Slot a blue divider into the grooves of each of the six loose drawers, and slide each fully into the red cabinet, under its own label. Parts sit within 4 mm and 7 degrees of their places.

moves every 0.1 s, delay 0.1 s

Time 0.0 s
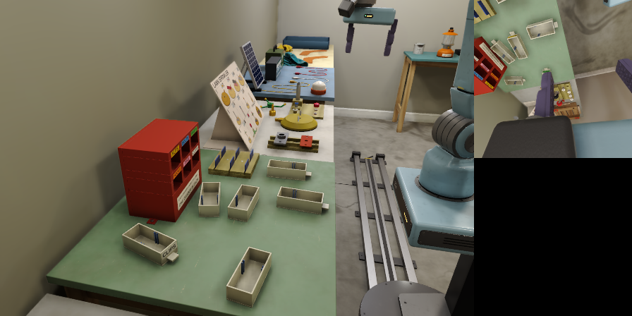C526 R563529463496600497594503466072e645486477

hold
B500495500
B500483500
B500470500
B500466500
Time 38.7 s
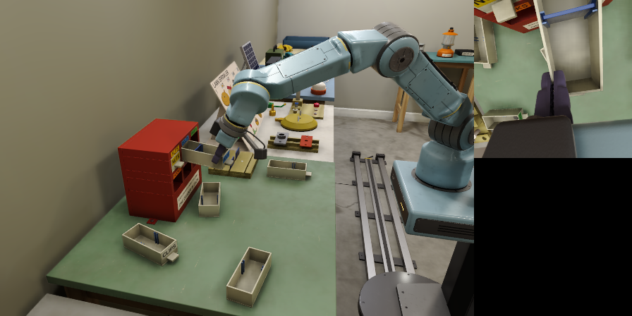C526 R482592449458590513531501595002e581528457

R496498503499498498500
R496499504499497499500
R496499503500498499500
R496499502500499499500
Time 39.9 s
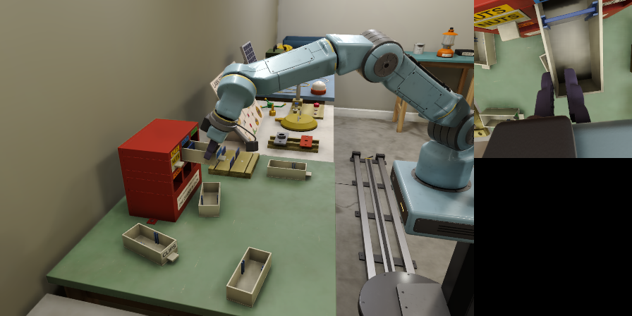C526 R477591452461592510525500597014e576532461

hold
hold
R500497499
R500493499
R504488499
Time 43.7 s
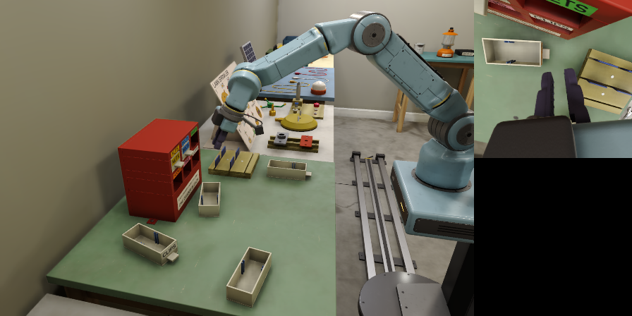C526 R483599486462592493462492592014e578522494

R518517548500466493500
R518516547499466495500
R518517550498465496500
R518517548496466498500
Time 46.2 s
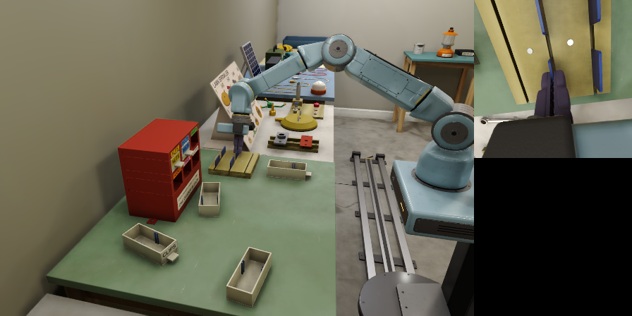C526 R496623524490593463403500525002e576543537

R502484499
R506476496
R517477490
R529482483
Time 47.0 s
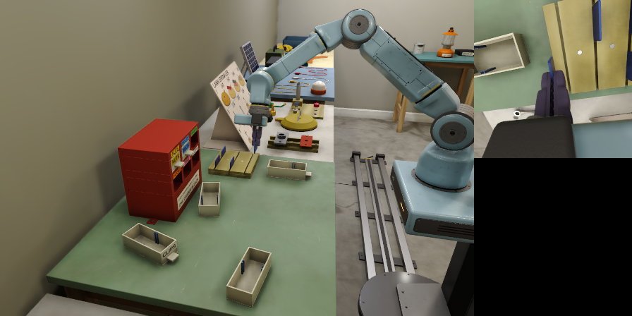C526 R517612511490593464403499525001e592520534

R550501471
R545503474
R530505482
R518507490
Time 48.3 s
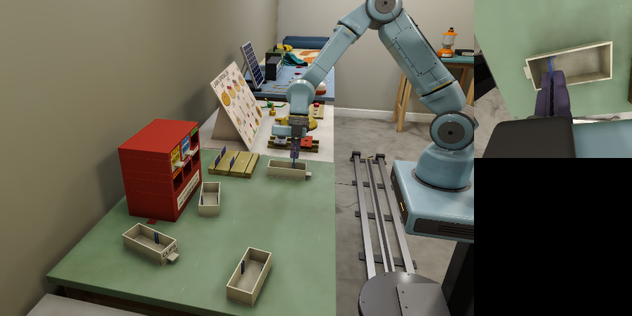C526 R540615498491593464403500524001e601511531

R499505501
R499507501
R499509500
R500511500
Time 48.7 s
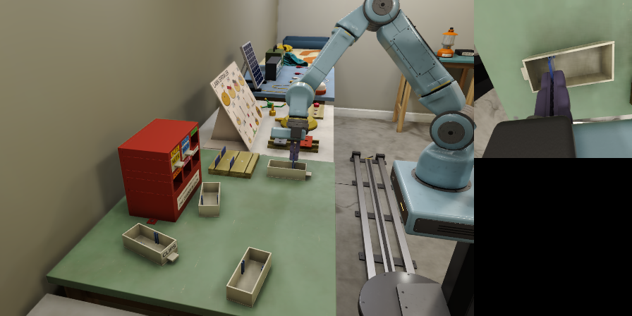C526 R540618498491593464403500524001e599513531

R500513501
R500515501
R500514500
R500511500
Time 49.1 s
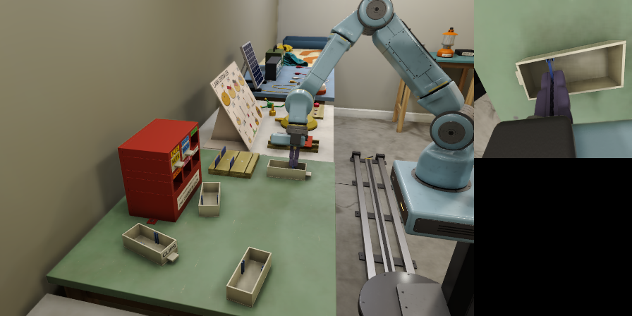C526 R540624498491593464403500524001e596516533

R500507500
R500503500500499500510
R500501500501500500508
R500500500
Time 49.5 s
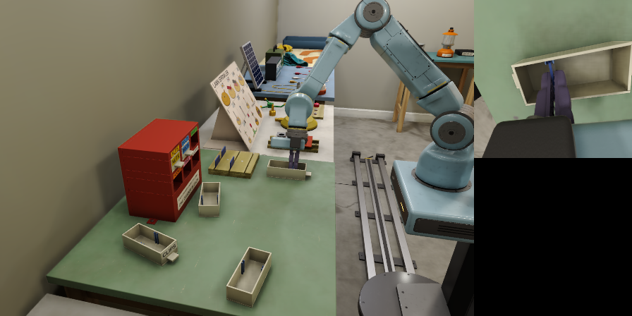C526 R540626498491593464403500524013e595517533

R500498500500500500500
hold
hold
hold
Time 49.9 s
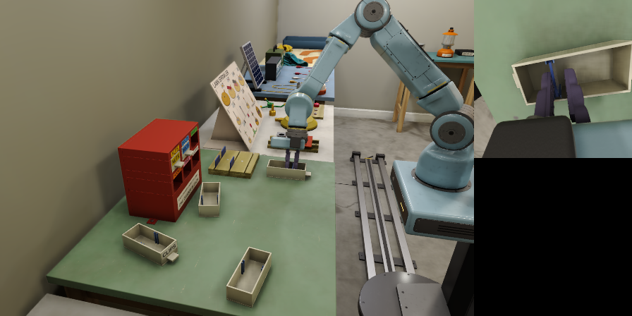C526 R540625498491593464403500524014e595517533

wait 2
R500497500
R501493499
R504486499
R508480498499500500500
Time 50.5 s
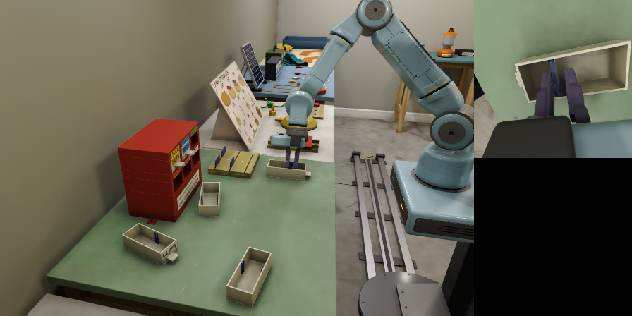C526 R541622498491593464403500524014e598514532

R515480496497500500500
R521488495496500500500
R521500495497499501500
R517508496497499501500
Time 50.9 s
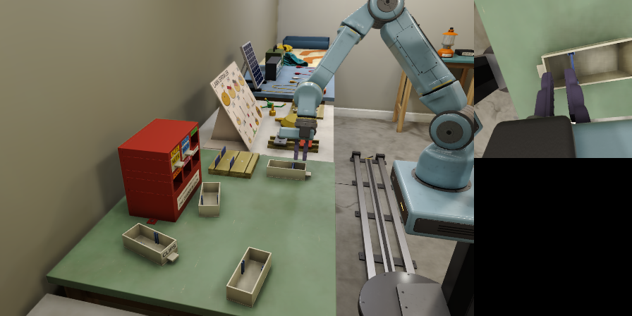C526 R549617496490591460403500523014e605510534

R508508498498500500500
R502505499
R501502499
hold
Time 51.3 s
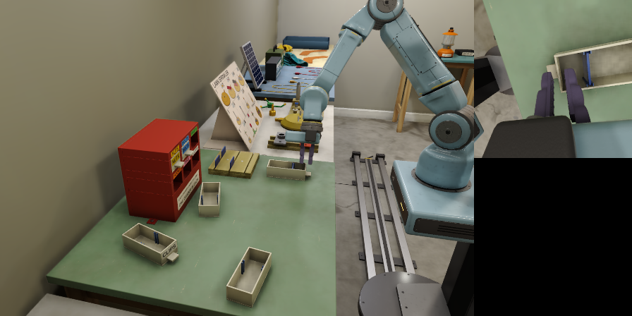C526 R551620495490590458403500523014e605511536

hold
hold
R498503500
R497506501
R497509501
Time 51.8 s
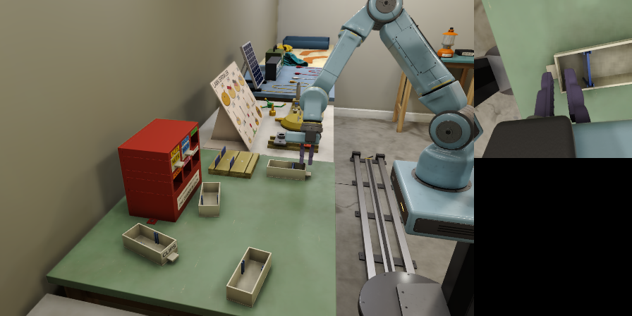C526 R550621495490590458403500523014e604512536

R499511500
R499511500
R499509500500500500486
R500506500
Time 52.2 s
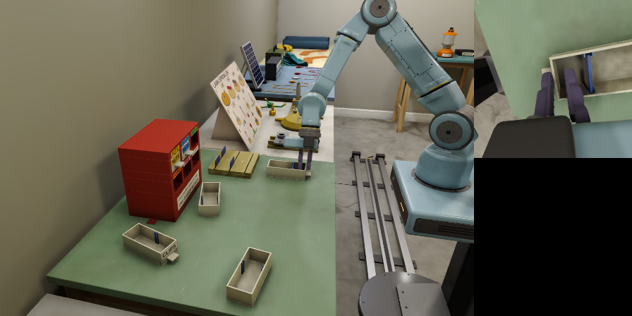C526 R550625495490590458403500523014e601515538

R500503500
hold
hold
hold
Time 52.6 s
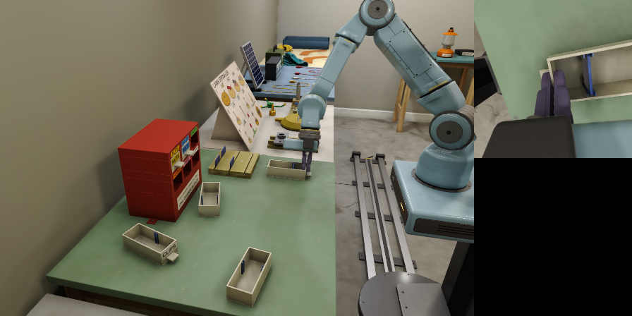C526 R550626495490590458403500523002e600516538

hold
R500498500
R500494500e503494495
R498484499
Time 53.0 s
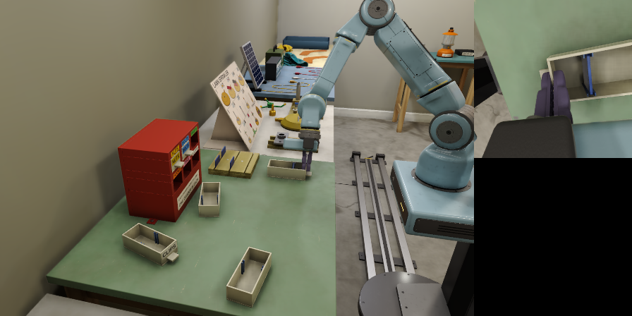C526 R550625496490590458403500523001e601515537

R496476496
R487475490500501501500
R476478482
R466484472500502501500
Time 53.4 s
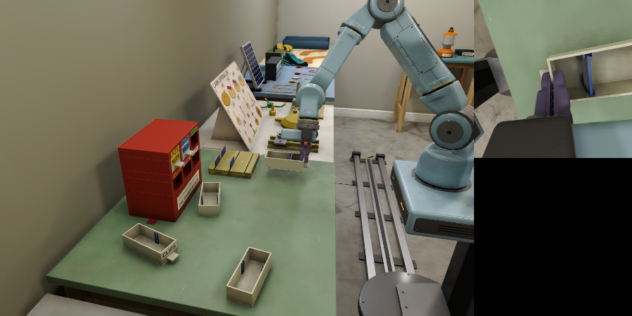C526 R544615491489590459403499524001e603510531

R459489466501503502500
R455493464501502502500
R455494464501502502500
R456493464500503503500
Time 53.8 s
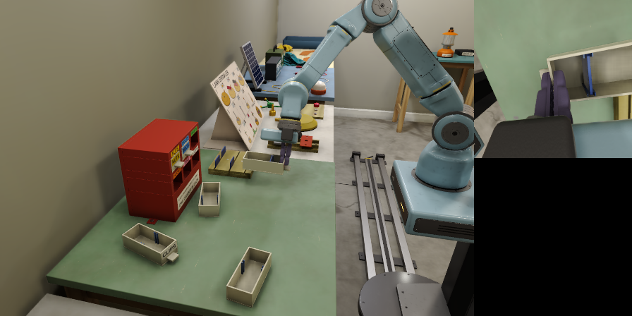C526 R525611476486591460404497527001e591513519

R456493464500503503500
R454493464501503503500
R455493464501503502500
R459494469501502502500
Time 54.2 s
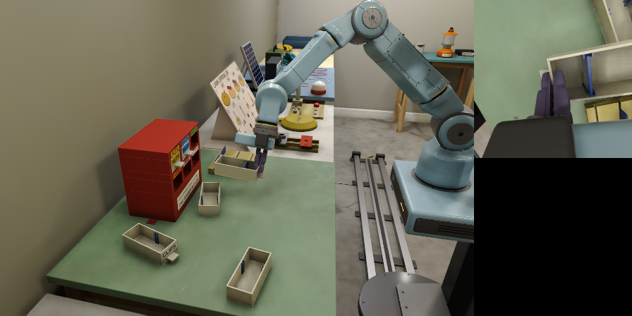C526 R505608460481590462405494531001e580520505

R464496476501502502500
R474498486
R484499495
R492500500
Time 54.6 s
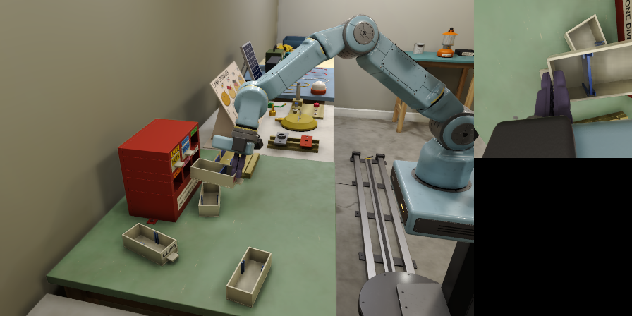C526 R493606453479590463406492533001e574527498

R496500501
hold
hold
hold
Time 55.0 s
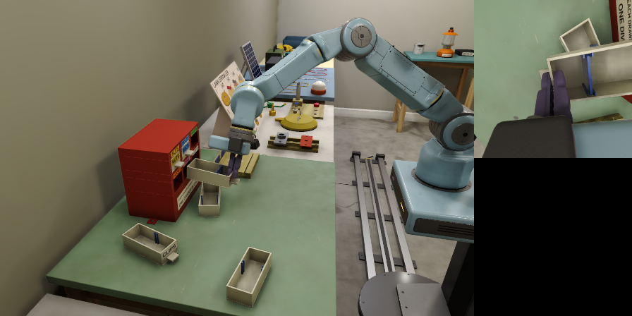C526 R492606453479590463406492533001e573528498

hold
R498501500
R496501500499500501500
R495502499
R496503499
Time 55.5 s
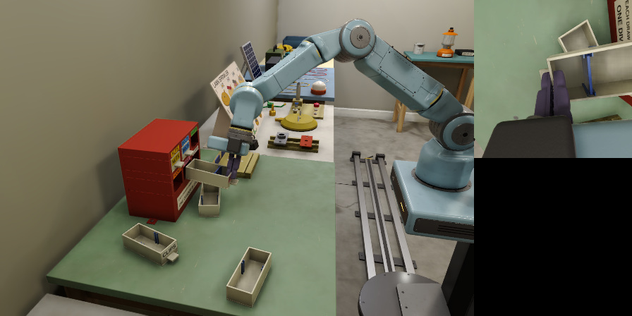C526 R491607453478590462406492533001e572529498

R496503498
R496503498
R496501499
R496500500500499499500
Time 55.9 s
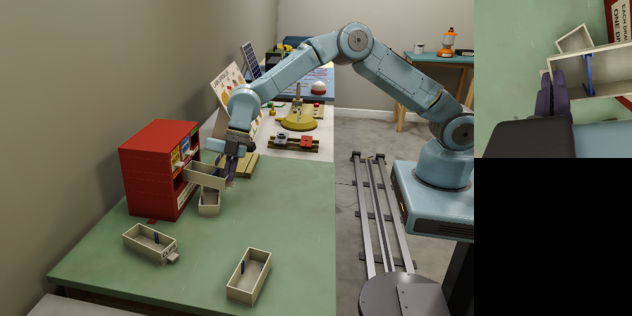C526 R489608452478590462406491533001e571531497

R497499502
R498498503500498498500
R498497503499498498500
R496498503499498498500
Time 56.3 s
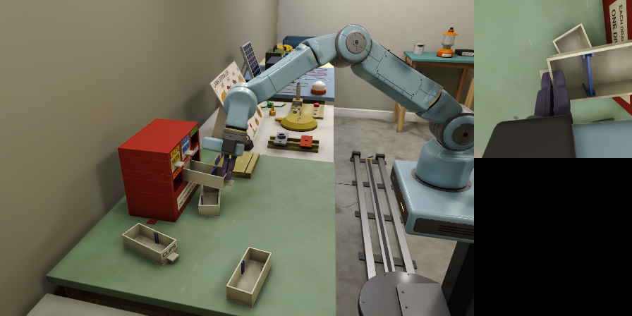C526 R488607453481590461405493531001e570533498

R496498504500498499500
R496498504500498499500
R497498504499497499500
R496499503499498499500
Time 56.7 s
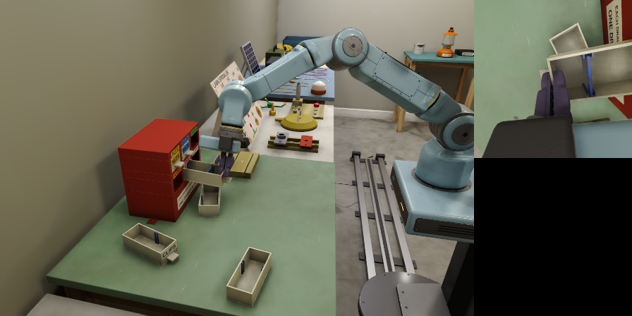C526 R486606455484590460404496527001e568535499

R496499502500499499500
R496499502
R495499503500499500500
R495500502500499500500
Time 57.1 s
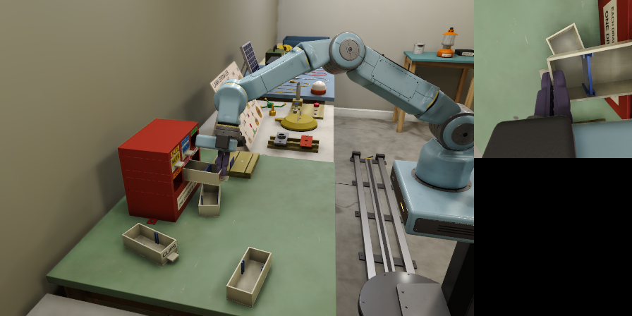C526 R485606456486590459404497526001e567538499

R496500502500499499500
R496499501500499499510
R497500501500499500508
hold
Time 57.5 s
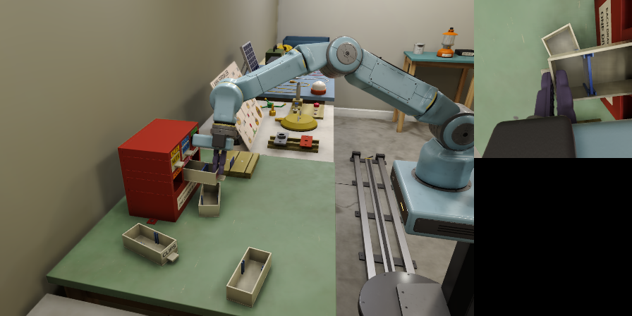C526 R483606457487590459403497525014e566540498

R499500500
hold
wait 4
R500496500
R501492500500501500500
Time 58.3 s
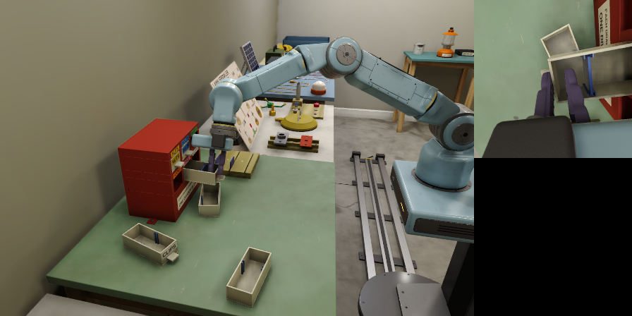C526 R483605457487590459403497524014e566540498

R503487499501505499500
R504484499502512497500
R504487498504523496500
R505494498505533495500
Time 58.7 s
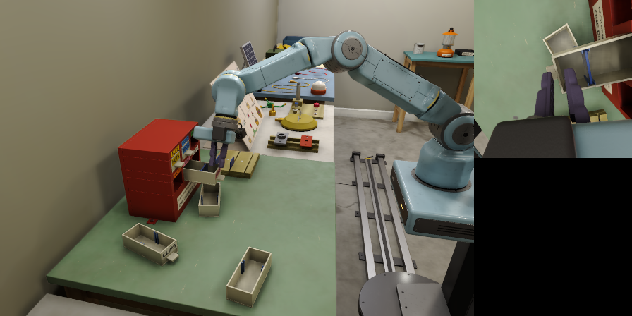C526 R484599457483592465410500543014e569533494

R506497496505540495500
R506499497504541497500
R505501498503541500500
R505501499502540501500
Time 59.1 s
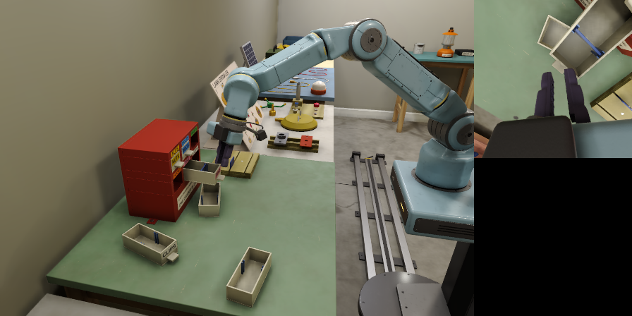C526 R487599455472595485451499587014e576525481

R503504498500540503500
R501509498499540506500
R497513500499536507500
R492512501499528507500
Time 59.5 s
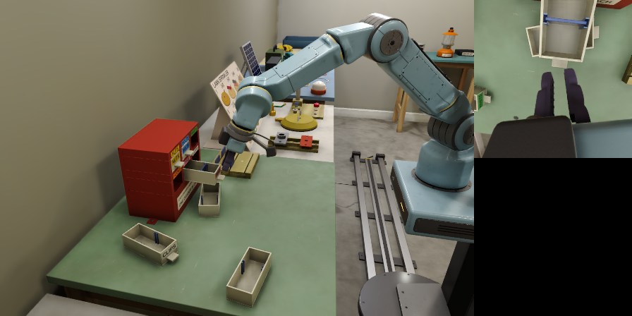C526 R487602455461592504508499600014e581524465

R486510503499518506500
R479505505500510505500
R473501507501503506500
R468500509502500507500
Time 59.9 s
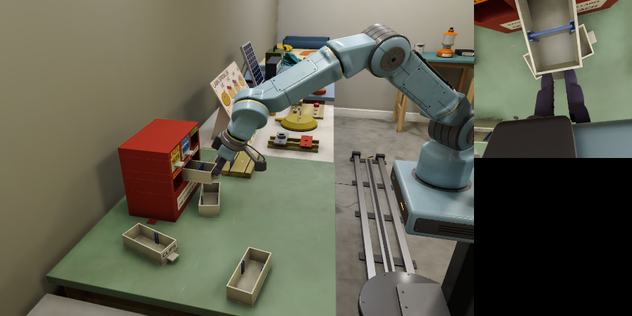C526 R478605457454588511525501597014e577530461

R468499509502500508500
R471499507502500507500
R476500506501500506500
R484500504
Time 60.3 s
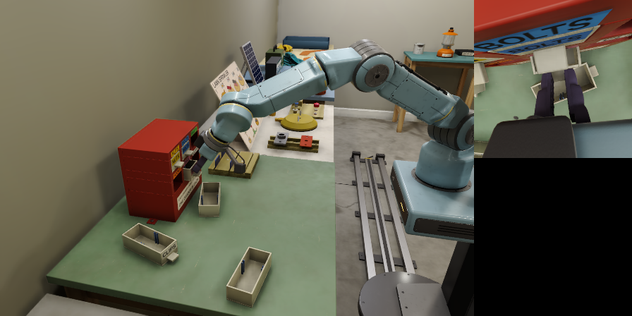C526 R466604460446583514525501597014e571539462

R491500502501500502500
R496500501
R498500500
hold
